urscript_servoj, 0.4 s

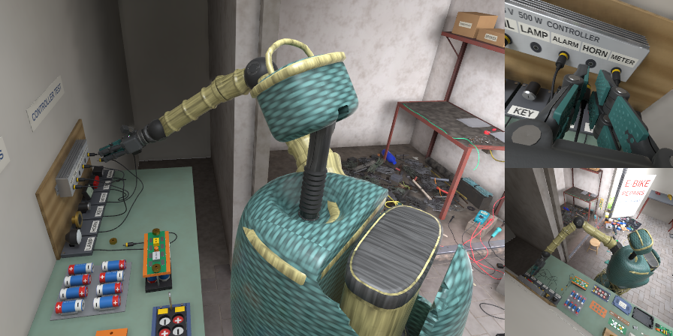R joints 124 23 26 84 72 -24 53, 999 -96 204, 59 70 -40, 76 -65 -1, 12. Torso joints 594. Base. Camera -211 543 896, 52 -69 -50, -78 -62 4
servoj([2.1583, 0.4047, 0.4528, 1.4638, 1.2496, -0.4111, 0.9201])
rq_move(227)
set_torso([0.594])
set_base([0.000, 0.000, 0.0000])

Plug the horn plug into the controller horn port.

servoj([2.1288, 0.3446, 0.4566, 1.3891, 1.2442, -0.4180, 0.9712])
rq_move(255)
set_base([0.000, 0.000, -0.0002])
